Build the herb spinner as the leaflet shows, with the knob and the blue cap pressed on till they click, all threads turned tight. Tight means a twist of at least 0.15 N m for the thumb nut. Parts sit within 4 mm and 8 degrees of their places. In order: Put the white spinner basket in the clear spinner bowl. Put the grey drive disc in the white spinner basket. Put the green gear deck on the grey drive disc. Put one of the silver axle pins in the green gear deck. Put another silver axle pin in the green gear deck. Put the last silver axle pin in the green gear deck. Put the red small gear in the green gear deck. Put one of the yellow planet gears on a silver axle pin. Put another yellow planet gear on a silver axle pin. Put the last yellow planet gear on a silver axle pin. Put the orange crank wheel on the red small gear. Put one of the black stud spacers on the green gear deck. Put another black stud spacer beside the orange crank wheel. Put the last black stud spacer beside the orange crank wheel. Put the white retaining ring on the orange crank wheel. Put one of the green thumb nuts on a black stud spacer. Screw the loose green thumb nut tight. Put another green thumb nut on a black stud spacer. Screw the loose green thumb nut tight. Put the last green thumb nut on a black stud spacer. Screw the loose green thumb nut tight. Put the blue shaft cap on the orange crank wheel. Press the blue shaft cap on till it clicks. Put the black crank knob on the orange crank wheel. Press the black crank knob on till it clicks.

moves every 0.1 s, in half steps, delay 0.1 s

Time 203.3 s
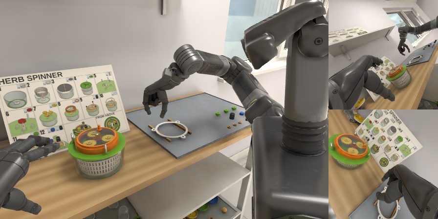C524 R495580423499600500412499547024t515518625i515570625m506543574r490540566l479539559e572551461 L442572330512564576490577437096t515512623i521394624m504394625r487393622l472396602e482560221

R598516558t500509499i500494499m500500499
R600516555t500502500i500501500m500501500
R602516557t500501500
R600516557m500500501
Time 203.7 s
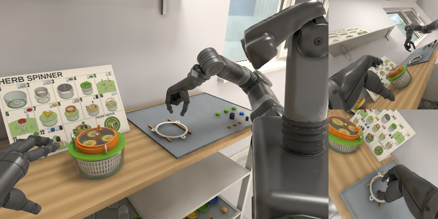C524 R517584436500600500412500548020t515522624i516570626m506544574r490540566l479539559e601568461 L442572330512564576490577437096t515512623i521394624m504394625r487393622l472396602e482560221

R600516557
R598516558e592588453
R598516558
R598516558
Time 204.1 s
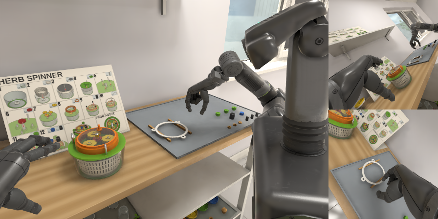C524 R537588447499600500412500548020t515522625i516572626m506544575r490540566l479539559e621586451 L443572330512564576490577437096t515512623i521394624m504394625r487393622l472396602e481560221

R598516556
R598516556e564550433
R598516556e568528429
R598516558e558520432
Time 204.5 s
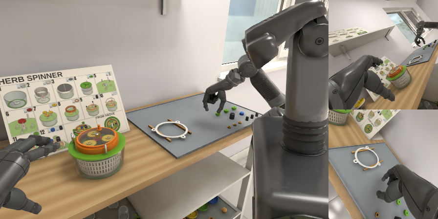C524 R557591459500600499412500548020t515522625i516572626m506544574r490540566l479539559e634596437 L443572330512564576490577437096t515512623i521394624m504394625r487393622l472396602e482560221

R598516556
R598516558
R598516558
R596516558e513520470
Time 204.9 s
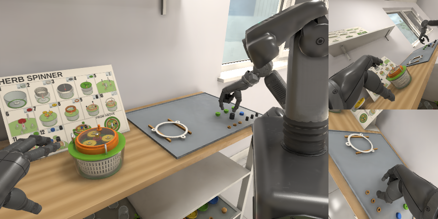C524 R575595469500600499412500548020t515522625i516572626m506544574r490540566l479539559e640600428 L443572330512564576490577437096t515512623i521394624m504394625r487393622l472396602e481560221

R596516556
R596518556
R589518553
R571518542
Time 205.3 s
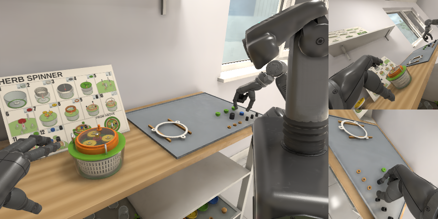C524 R595598480499600499412500548020t515522625i516572626m506544574r490540566l479539559e643602423 L443572330512564576490577437096t515512623i521394624m504394625r487393622l472396602e481560221

R544520525e501506494
R520520513e499510494
R507520505e499510494
R502518502e500512490
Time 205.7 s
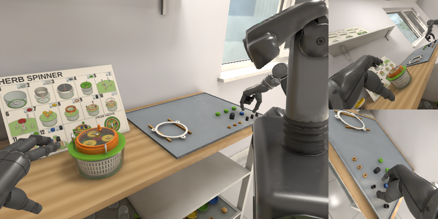C524 R603603485500600500412500548020t515522625i516572626m506544574r490540566l479539559e644603421 L443572330512564576489577437096t515512623i521394624m504394625r487393622l472396602e482560221

R500516500
R498512500
hold
hold
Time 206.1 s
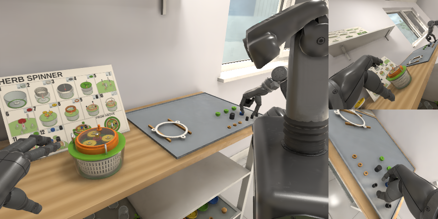C524 R604606486500600500412500548020t515522625i516572626m506544574r490540566l479539559e644605420 L443572330512564576489577437096t515512623i521394624m504394625r487393622l472396602e482560221

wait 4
R497498496
R495498497
hold
hold
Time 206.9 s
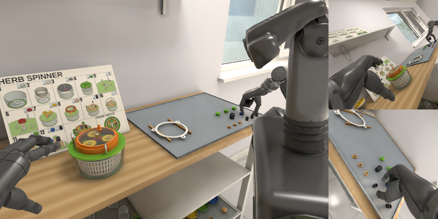C524 R603606485500600500412500548020t515522625i516572626m506544574r490540566l479539559e644605419 L443572330512564576489577437096t515512623i521394624m504394625r487393622l472396602e481560221

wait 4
R497504494t500506500i499494500
R494510489
R494516487t500506500i500494500
R496518488t500505500i501493500
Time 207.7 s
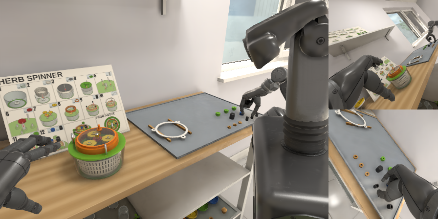C524 R603607484500600500412500548014t515527625i515567626m506543574r490540566l479539559e644606418 L443572330512564576489577436096t515512623i521394624m504394625r487393622l472396602e481560221

R497518492t500504500i501493500
R497514496t500504500i501493500
Rt500505500i501493500
Rt500505500i501493500
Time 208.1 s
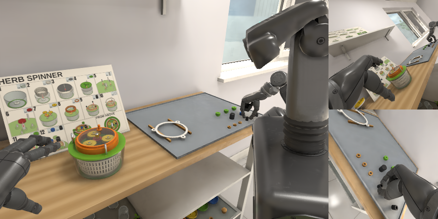C524 R602611483500600500412500548004t515532625i516560626m506543574r490540566l479539559e644608416 L443572330512564576489577437096t515512623i521394624m504394625r487393622l472396602e481560221

Rt500503499i500495498
Rt501508497i501490496m500500498r500500498l500500499
Rt502514495i502486494m500500497r500500497l501500497
R500496498t502516495m500500497r500500497
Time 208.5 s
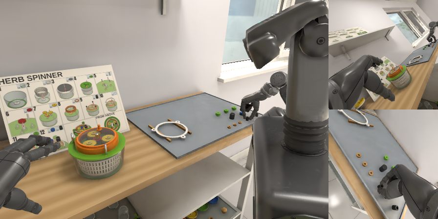C524 R602611483500600500412500548002t515532625i516556626m506543574r490540565l479539559e644608416 L443572330512564576489577437096t515512623i521394624m504394625r487393622l472396602e481560221

R500484498t502516495i503486495m500500497r500500497l501501497
R498468498m500500497r500500497
R493456497500502500500m500500497r500500497l500500498e497484521
R487450494i501485494m500500497r500500497l500500498
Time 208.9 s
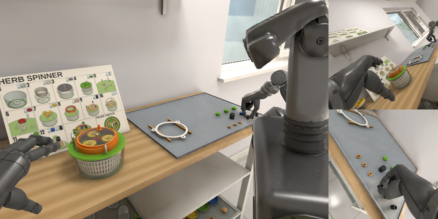C524 R602607483500600500412500548001t515534624i518556626m506544569r490540561l479540555e644606418 L443572330512564576489577437096t515512623i521394624m504394625r487393622l472396602e481560221

R476456488500502500500
R463464482500504500500m500500497r500501498l500501498
R438472467500510500500
R414478455500512500500m500500497r500501498l500501498e494496513
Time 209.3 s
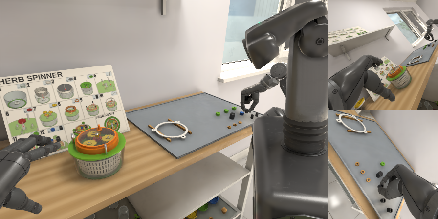C524 R596599480500600500414500551001t515534624i516556626m506544566r490540558l478541553e644603421 L443572330512564576489577436096t515512623i521394624m504394625r487393622l472396602e481560221

R401480449500514500500e491496520
R396480445500514500500e483488533
R396480445500514500500m500501499r499502499
R396480445498514502500
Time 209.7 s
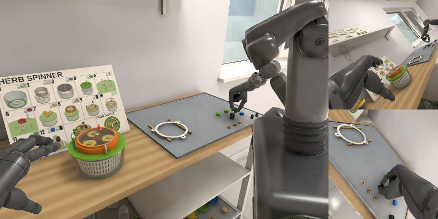C524 R577595470501600500419500558001t515534624i516556626m506544564r490541556l478541551e641600427 L443572330512564576489577437096t515512623i521394624m504394625r487393622l472396602e482560221

R397480447498514502500e470456557
R396480445498514500500e460452569
R398480445500514500500e447442575
R398480445500516500500e432440582
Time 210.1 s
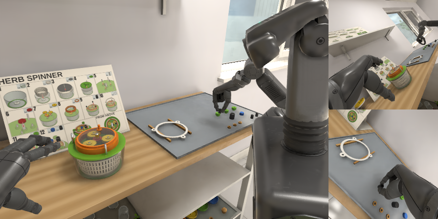C524 R556592459500600500425500566002t515533624i516556626m506545563r490543556l478542551e634590440 L443572330512564576490577437096t515512623i521394624m504394625r487393622l472396602e481560221

R399480447500516502500
R399480447498514502500
R399480447498514502500
R398480445500514500500
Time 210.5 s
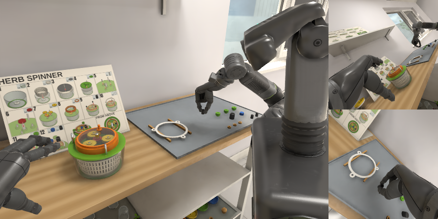C524 R538588450500600500431500573002t515533624i516556626m506545563r490543556l478542551e620580452 L443572330512564576490577436096t515512623i521394624m504394625r487393622l472396602e481560221

R398480445500514500500
R398480445500514502500e359430528
R398480445500516502500
R400478445500516502500
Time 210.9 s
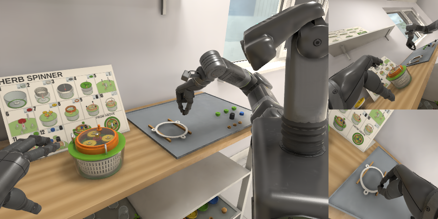C524 R517585439500600500439500579002t515533624i516556626m506545563r490543556l478542551e593565462 L442572330512564576490576436096t515512623i521394624m504394625r487393622l472396602e482560221

R400480445498514500500e370434484
R398480445498514500500e384422470
R400478445500514502500e396410454
R400480443500514502500e404406440
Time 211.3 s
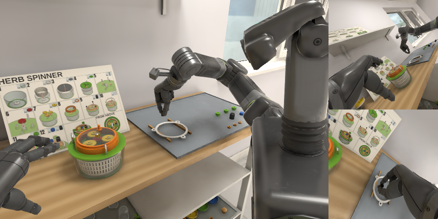C524 R494581427501600499448501586002t515533624i516556626m506545563r490543556l478542551e561547458 L442573330512564576490577436096t515512623i521394624m504394625r487393622l472396602e482560221

R400484445500514502500e408412429
R401486447500514500500e408436427
R399488447500514500500e401462426
R399492447500514502500e401480424
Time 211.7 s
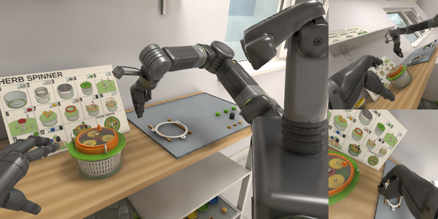C524 R476578418501600500456500590002t515533624i516556626m506545563r490543556l478542551e547534447 L442572330512564576490577437096t515512623i521394624m504394625r487393622l472396602e482560221

R401494447500514502500e407492421
R401496447500514502500e408500413
R401498447500514502500e413506406
R401498447500512502500
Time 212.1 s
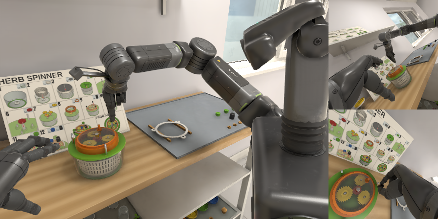C524 R454577407501600500466500594002t515533624i516556626m506545563r490543556l478542551e527531431 L442573330512564576490577437096t515512623i521394624m504394625r487393622l472396602e482560221

R403500448500512502500
R405500452500514502500
R432504464
R460506480500506502500
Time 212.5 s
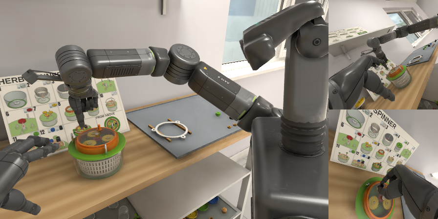C524 R434577396500600500475500597002t515533624i516556626m506545563r490543556l478542551e511535409 L442572330512564576490577437096t515512623i521394624m504394625r487393622l472396602e482560221

R485506494
R498506500
R502504502
hold
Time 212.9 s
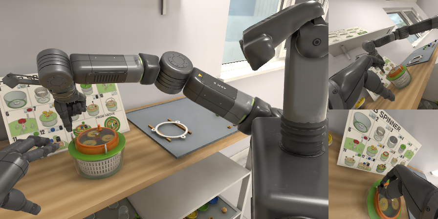C524 R428579393500600500478500597002t515533624i516556626m506545563r490543556l478542551e506539401 L442572330512564576490577437096t515512623i521394624m504394625r487393622l472396602e482560221

hold
hold
hold
hold
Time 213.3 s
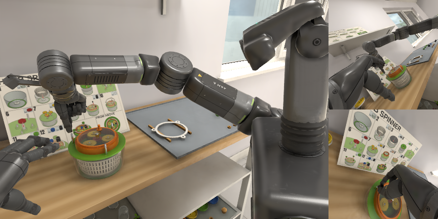C524 R428579393500600500478500597002t515533624i516556626m506545563r490543556l478542551e506539402 L442572330512564576490577437096t515512623i521394624m504394625r487393622l472396602e482560221

hold
R507498503
R509498505
hold
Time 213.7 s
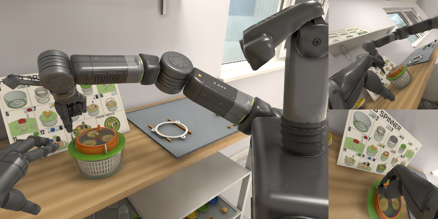C524 R428579393500600500478500597002t515533624i516556626m506545563r490543556l478542551e507539402 L442572330512564576490577437096t515512623i521394624m504394625r487393622l472396602e482560221

hold
hold
hold
hold
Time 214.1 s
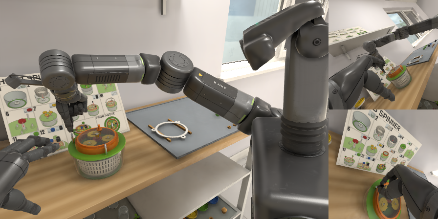C524 R429579394500600500478500597002t515533624i516556626m506545563r490543556l478542551e507538403 L442572330512564576490577437096t515512623i521394624m504394625r487393622l472396602e482560221

hold
R502500502
R501504504
R499506506
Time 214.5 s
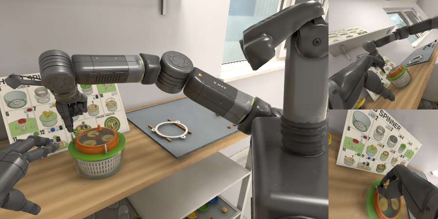C524 R429580394500600500478500597002t515533624i516556626m506545563r490543556l478542551e507539403 L442572330512564576490577437096t515512623i521394624m504394625r487393622l472396602e482560221

R499508506
R501508504
R503510504
R504510501
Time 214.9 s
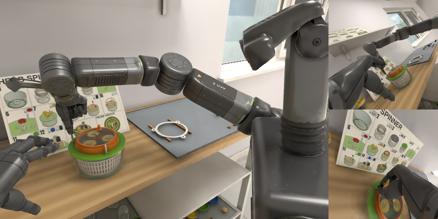C524 R428582394500600500478500597002t515533624i516556626m506545563r490543556l478542551e506540403 L442572330512564576490577437096t515512623i521394624m504394625r487393622l472396602e482560221

R504512501
R504510501
R502510502
R502510502
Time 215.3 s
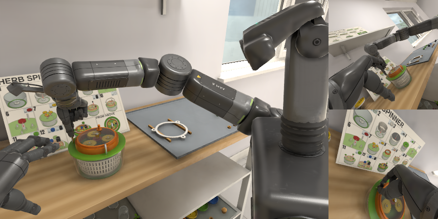C524 R428584394500600500477500597002t515533624i516556626m506545563r490543556l478542551e506541404 L442572330512564576490577437096t515512623i521394624m504394625r487393622l472396602e482560221

R502510502
R504510501e497500496
R504510501
R502510502
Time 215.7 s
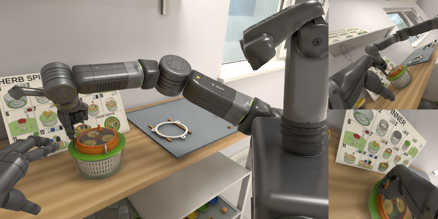C524 R428587395500600500478499597002t515533625i516556626m506545563r490543556l478542551e506541405 L442572330512564576490577437096t515512623i521394624m504394625r487393622l472396602e482560221

R502510502
R502510502
R502510502
R502512502
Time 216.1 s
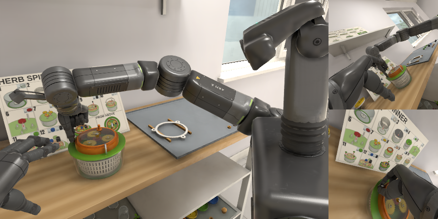C524 R428589395500600500478500597002t515533625i516556626m506545563r490543556l478542551e506542405 L442572330512564576490577437096t515512623i521394624m504394625r487393622l472396602e482560221

R504512501i502487495
R504508501
R502498502
hold
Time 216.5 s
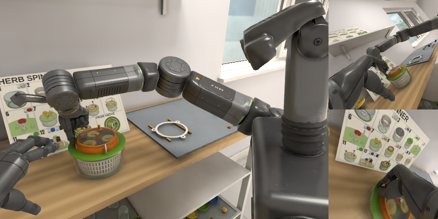C524 R428591395499600500478499597002t515533625i516556625m506545563r490543556l478542551e506543406 L442572330512564576490577437096t515512623i521394624m504394625r487393622l472396602e482560221

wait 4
R502498500t502514496i502489496
R504496499t501506499i501495499
Rt500499500i500501500
Rt500499500
R502498502t500498500i500501500
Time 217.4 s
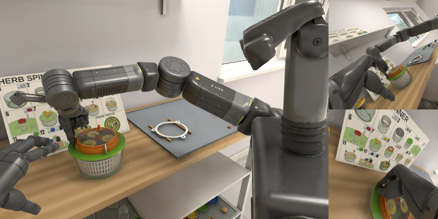C524 R428590394500600500478500597005t515531625i516557626m506545563r490543556l478542551e506543405 L442572330512564576490577437096t515512623i521394624m504394625r487393622l472396602e482560221

R502496502t500498500i499502500
R502494502t500496499i499505499m500500501
R504490501t500492499i499511499m500501503r500498503l501498503
R504472501t500492500i499512500m500500505r500498506l501498506
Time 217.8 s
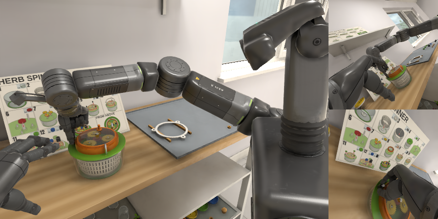C524 R428590394500600500478500597012t515527624i515563625m506545564r490542557l478541552e506542405 L442572330512564576490577437096t515512623i521394624m504394625r487393622l472396602e482560221

R504452501t500495500m500498507r500499504
R507444503m500499506r500500502l500500502
R511452504i500501500m500500502r500500502l500500502
R518468509500498500500m500500502
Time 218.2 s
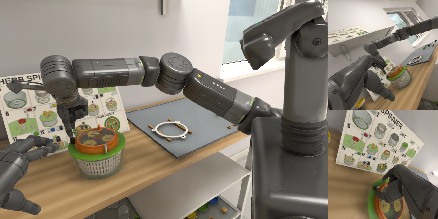C524 R429581395500600500477500597020t515522624i515571625m506544571r490541561l478540556e507540404 L442572330512564576490577437096t515512623i521394624m504394625r487393622l472396602e482560221

R527478516500496500500m500500502r500500502
R553488530500492500500r500500502l500500502
R580494544500490500500m500500502r500500502e557474592
R597496554498488500500r500500502l501500501e573472602
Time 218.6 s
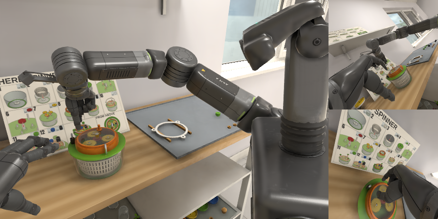C524 R438578400499600501473499596021t515522624i515571625m506544573r490541564l478539559e514535416 L442572330512564576490577437096t515512623i521394624m504394625r487393622l472396602e482560221

R606498556498488498500
R608498556500486498500
R606500556500486498500
R606502556500486498500
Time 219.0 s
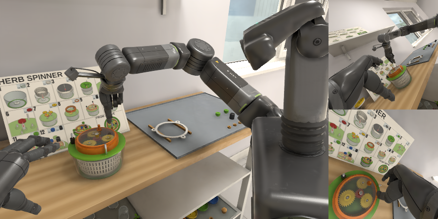C524 R457578410499600500465500594021t515522624i515571625m506543574r490541566l479539560e527532432 L442572330512564576490577437096t515512623i521394624m504394625r487393622l472396602e482560221

R606504558500486498500
R606504558500486500500e604518571
R606506556500486500500
R608510556500486498500
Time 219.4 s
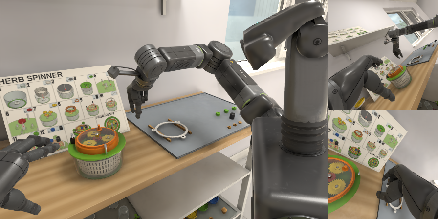C524 R480579422499600500455499589021t515522624i515571625m506543574r490541566l479539559e553536451 L442572330512564576490577437096t515512623i521394624m504394625r487393622l472396602e482560221

R606512556500488498500
R606514556500488498500
R606514556500486498500
R606516556500486498500
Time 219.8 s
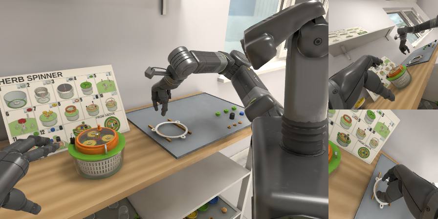C524 R499582432500600500448500585021t515522624i515571625m506543574r490541566l479539559e570545459 L442572330512564576490577437096t515512623i521394624m504394625r487393622l472396602e482560221

R606514556500486500500
R606514556500486500500
R604516555500486500500
R604516555500488498500
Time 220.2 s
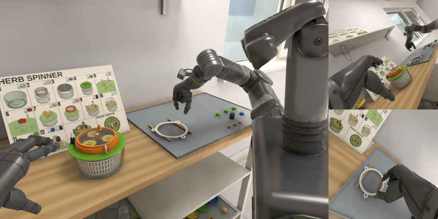C524 R520585443499600500439500580021t515522624i515571625m506543574r490541566l479539559e596563462 L442572330512564576490577437096t515512623i521394624m504394625r487393622l472396602e482560221

R606516554500488498500
R604516555502486498500e603592444
R604516555502486500500e606574429
R604514555500486500500e603550419
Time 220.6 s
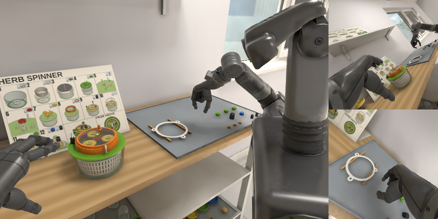C524 R541589454500600500432500574021t515522624i515571625m506543574r490541566l479539559e617584453 L442572330512564576490577437096t515512623i521394624m504394625r487393622l472396602e482560221

R606514554500486500500e592540415
R604512555502486498500e569538424
R604514557502486498500e548544434
R602516555500486500500e533542442
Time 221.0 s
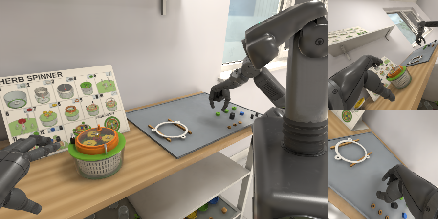C524 R565592467500600500425500566021t515522624i515571625m506543574r490541566l479539559e638596434 L443572330512564576490577437096t515512623i521394624m504394625r487393622l472396602e481560221

R602516555500486500500e525532452
R604516555502486500500e518524461
R602516555502486498500e514516472
R604516555502486498500e511510478
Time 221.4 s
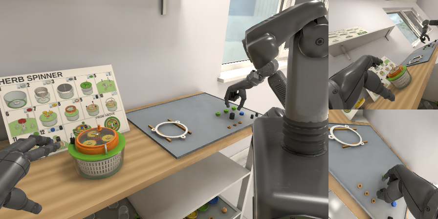C524 R586596478499600500419500558021t515522624i515571625m506543574r490541566l479539559e642602425 L443572330512564576490577437096t515512623i521394624m504394625r487393622l472396602e481560221

R602514555502486498500e508498489
R599516553502486500500e505494495
R593518548500488498500e512480496
R568520536500492498500e517474491
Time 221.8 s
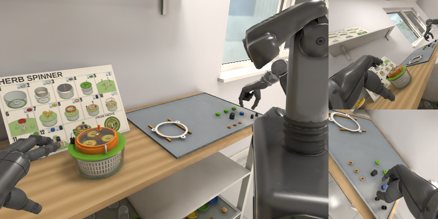C524 R606599488499600499414500551021t515522624i515571625m506543574r490541566l479539559e644601423 L443572330512564576489577437096t515512623i521394624m504394625r487393622l472396602e482560221

R540520522502494498500e513482492
R518520511e508496489
R507520505e503506491
R502518500500500500500
